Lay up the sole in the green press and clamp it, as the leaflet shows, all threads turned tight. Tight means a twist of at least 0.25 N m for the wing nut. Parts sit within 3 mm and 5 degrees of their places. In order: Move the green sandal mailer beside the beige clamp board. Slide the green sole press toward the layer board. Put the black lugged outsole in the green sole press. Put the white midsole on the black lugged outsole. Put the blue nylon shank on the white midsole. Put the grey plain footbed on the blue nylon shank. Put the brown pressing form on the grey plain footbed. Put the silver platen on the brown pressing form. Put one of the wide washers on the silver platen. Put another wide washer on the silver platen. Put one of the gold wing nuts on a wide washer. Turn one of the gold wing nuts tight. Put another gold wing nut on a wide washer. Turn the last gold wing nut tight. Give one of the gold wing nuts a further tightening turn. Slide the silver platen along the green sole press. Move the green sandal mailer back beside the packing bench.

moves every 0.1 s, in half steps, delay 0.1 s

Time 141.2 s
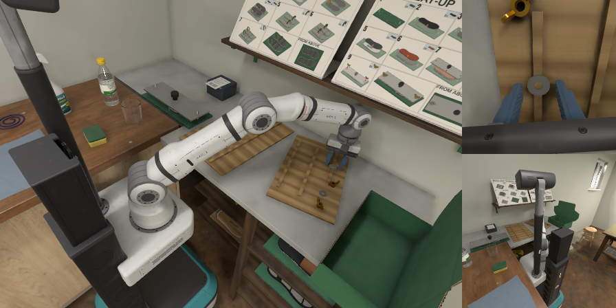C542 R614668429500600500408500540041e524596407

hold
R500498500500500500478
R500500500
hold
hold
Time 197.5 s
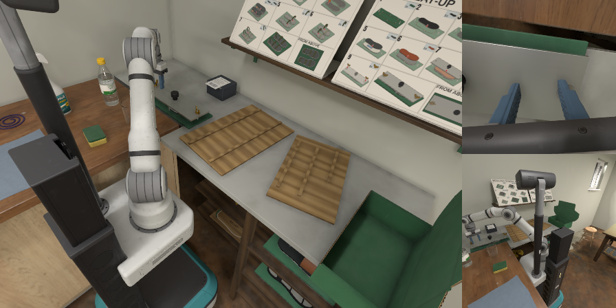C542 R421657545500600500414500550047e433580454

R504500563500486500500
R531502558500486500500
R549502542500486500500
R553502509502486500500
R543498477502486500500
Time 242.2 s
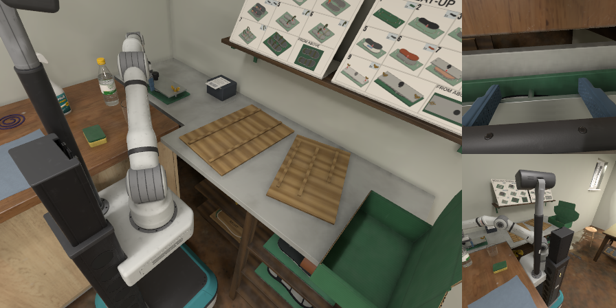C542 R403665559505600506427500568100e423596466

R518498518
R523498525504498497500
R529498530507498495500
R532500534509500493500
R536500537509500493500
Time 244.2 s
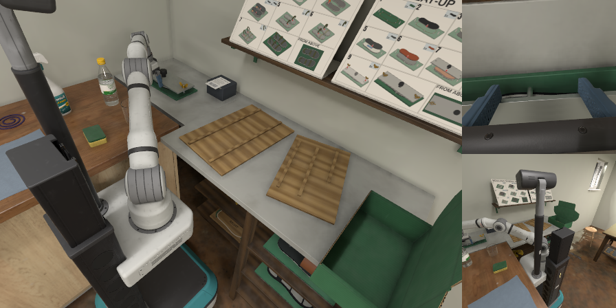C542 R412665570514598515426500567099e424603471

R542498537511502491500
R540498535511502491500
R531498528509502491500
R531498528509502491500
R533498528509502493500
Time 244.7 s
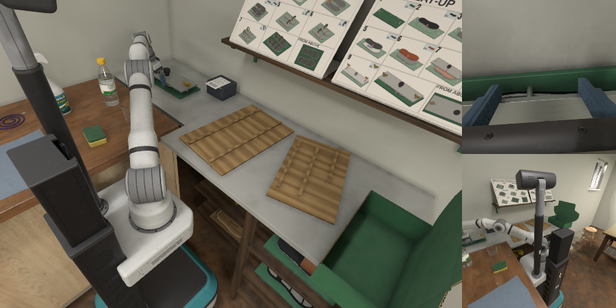C542 R416666574518597519426500567099e425605472

R533498528509502493500
R533498528511502493500
R531498528511502491500
R531498528
R531496528509502493500
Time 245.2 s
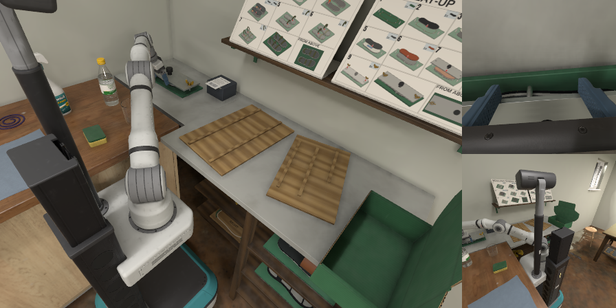C542 R419666577521595523426500567099e426606473

R533496528509502493500
R533496528511502491500
R531496526511502491500
R531496526
R531496526509502493500
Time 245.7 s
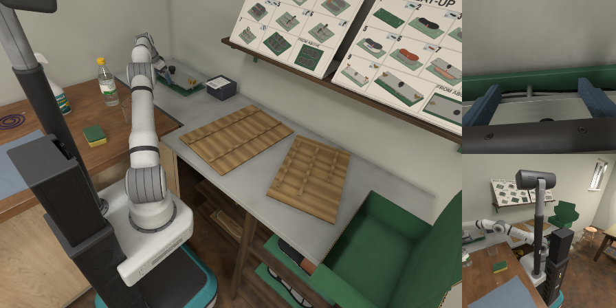C542 R423666581524593527426500567100e426608474

R533496528509502491500
R533496528511502491500
R531496526509502493500
R531494526509502493500
R533494526509502491500
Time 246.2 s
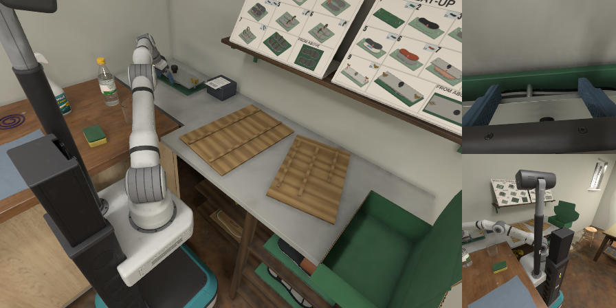C542 R425666584528591530426500567100e426610475

R533494528511502491500
R531494526511502491500
R531494526
R531494526509502493500
R533494526509502491500
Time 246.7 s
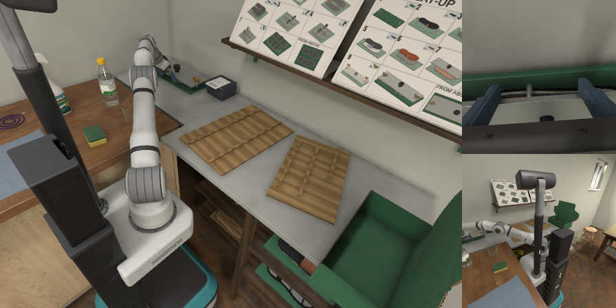C542 R429666588531589534426500567100e427612476

R533494526511502491500
R533494526511502493500
R531492526509502493500
R531492526509502493500
R531492524511502491500
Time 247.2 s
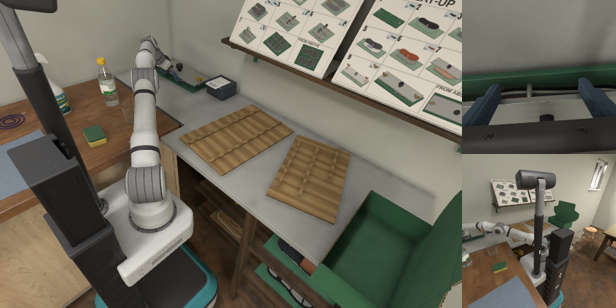C542 R432667591535586537426501567100e427615478

R531492524511502491500
R529492524511502493500
R531492526509502493500
R531490524509502493500
R526490519
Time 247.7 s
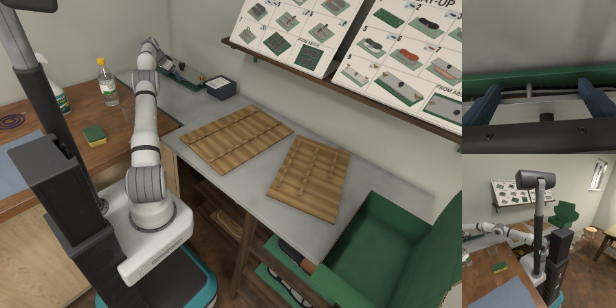C542 R435667595538583541426501567100e428618479

hold
R519490510506500497500
hold
hold
R503484494
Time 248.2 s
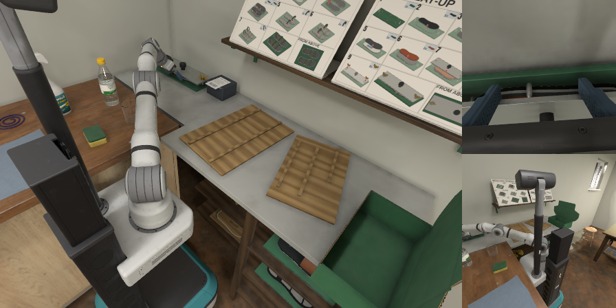C542 R436667596539582543426501567100e428618479

R487478476504502497460
R474470450502502498460
R466468431500500502460
R492464414495500507500
R520458404488502513460
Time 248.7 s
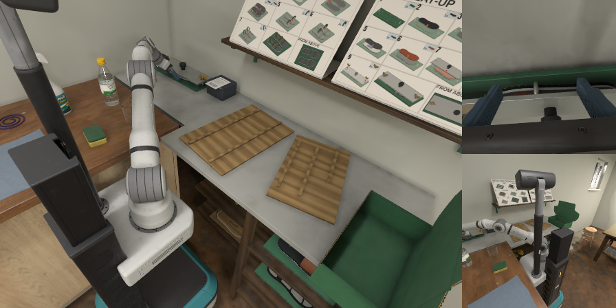C542 R432662588540581543426500568091e426603471

R537454398484502514460
R539454398484502514467
R541456396484502512500
R543458397486504512500
R547464399487504510500
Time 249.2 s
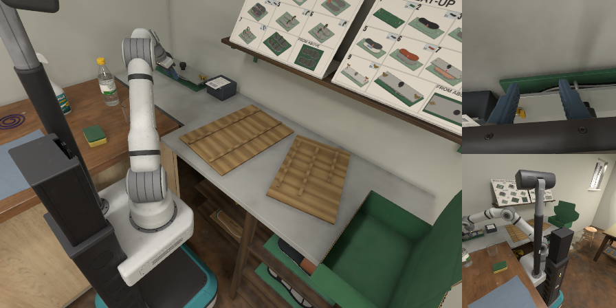C542 R439651562532588534427499568046e434578452

R551468399489502509500
R555474398489500507500
R559480398491500507500
R565486401493502505500
R568490404
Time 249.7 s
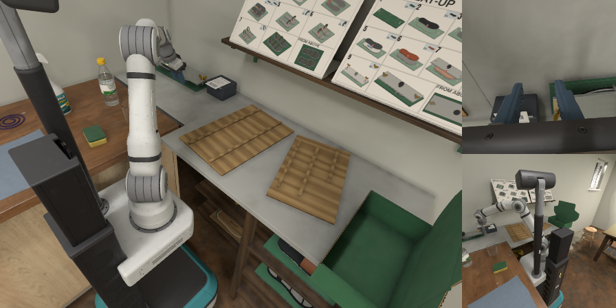C542 R452644537525593527428500569040e442563431

R570494406
R570498408
R570500408498500500500
R570500408
R570500408
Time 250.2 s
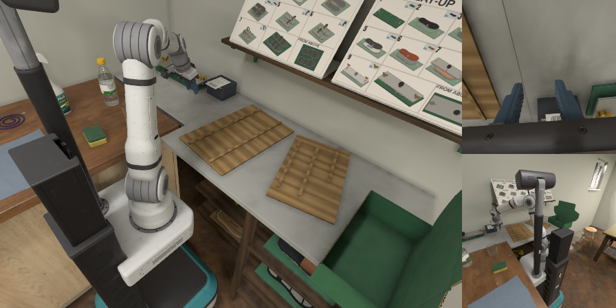C542 R470643513524594525428500570040e446555411

R570500408
R570502406
R570500406
R570500408
R570500408
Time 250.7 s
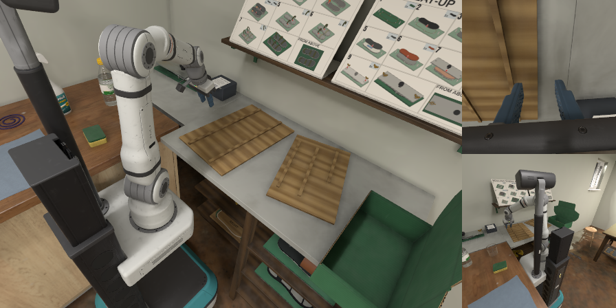C542 R488643489524594525428499570040e446553392

R570502408
R570500408
R572500408
R572500408
R572500408
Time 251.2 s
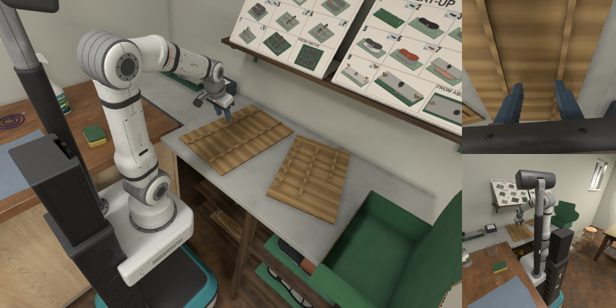C542 R506643466524594526428499570040e440553381

R570500408496500500500
R570500408
R572500408498502500500
R572500408
R572500408
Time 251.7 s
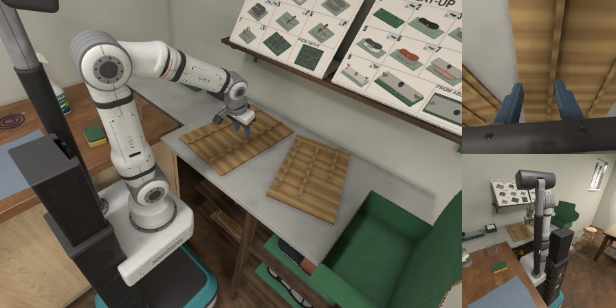C542 R524643442524594525428499570040e436553381

R572500408498500500500
R574500406
R574500408
R572502408
R572500408
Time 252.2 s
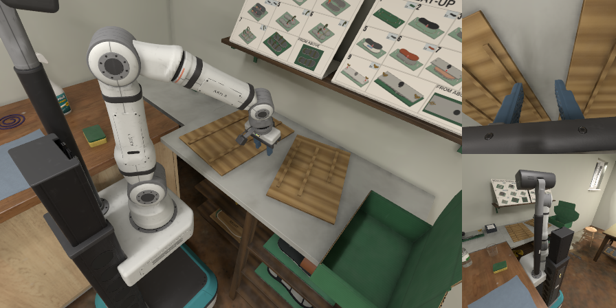C542 R542643419524594525428499570040e443552386

R574500406
R574500408
R574502408
R574500408
R574500408
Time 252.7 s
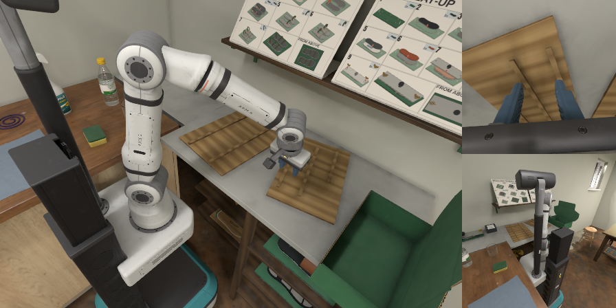C542 R560643395524594525428500570040e459553385

R574500408
R572502406
R572500406
R570500408
R569500412
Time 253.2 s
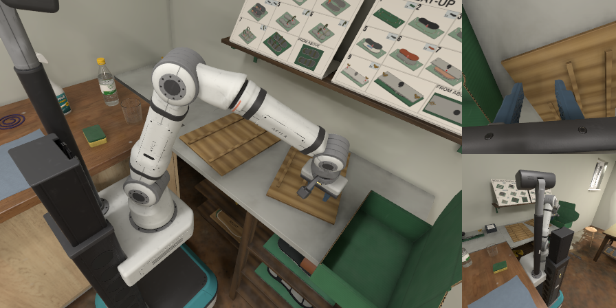C542 R578643371524594525428500570040e478559378

R565502415
R553500432
R536500452
R519498476498500500500
R507500491
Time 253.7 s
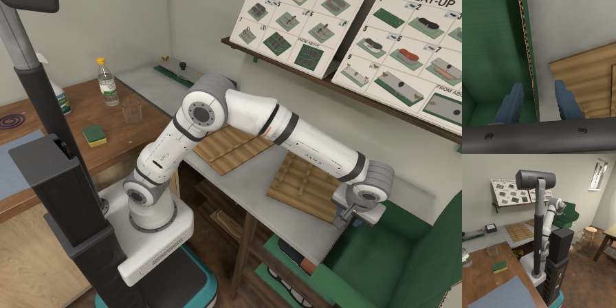C542 R592644352524594525428500570040e493567369

hold
hold
R503520504
R509544509500502500500
R512564514
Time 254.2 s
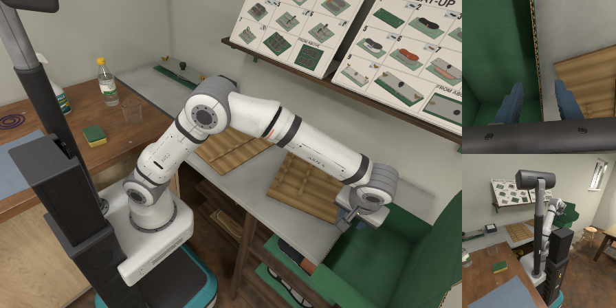C542 R593645351524594524428500570040e494567368

R514568514
R510562513
R509548511500502500500
R505526507
hold
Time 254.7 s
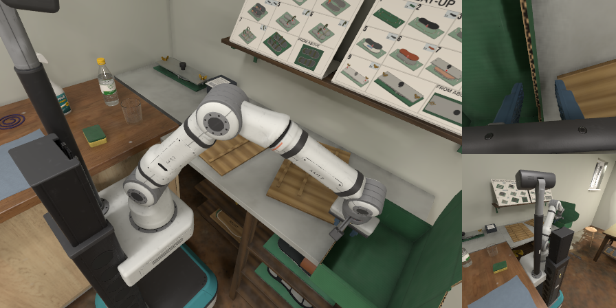C542 R596660355524594524429500571040e499571368

hold
R498498500500500500460
hold
R500500498
hold
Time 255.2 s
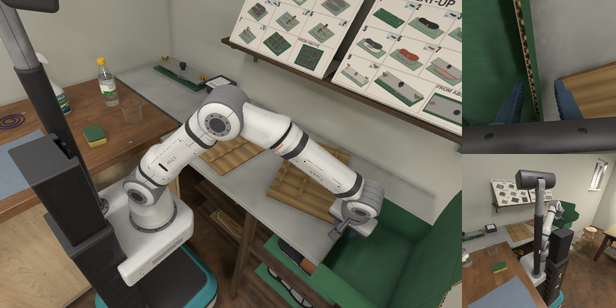C542 R596661355524594524429500571034e500571368

hold
hold
hold
hold
R500498500
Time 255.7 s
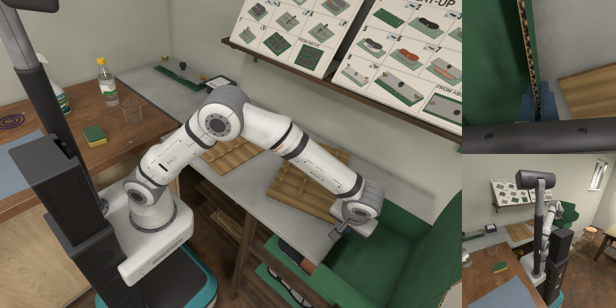C542 R597661355524594524429500571003e500571368

R500488500
R500476500
R498464500
R500458500
R500470500
hold
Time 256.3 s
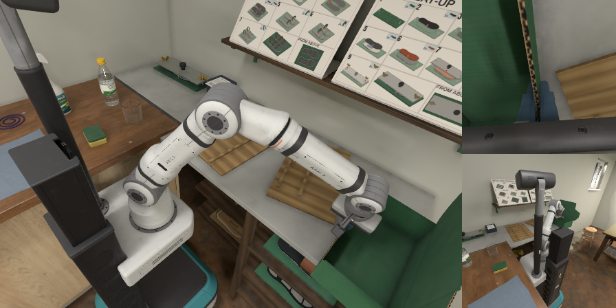C542 R596655355524594524430499571003e498570369

hold
R481492494498498498500
R457484489498496498500
R432474481498494498500
R418472480500492500500
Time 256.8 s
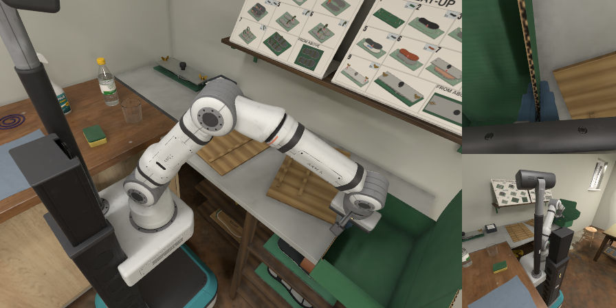C542 R593653354524594524428500570003e495568369

R405470482500488500500
R398470493498482502500
R394474513496474501500
R393482535496464501500
R393486549498458502500
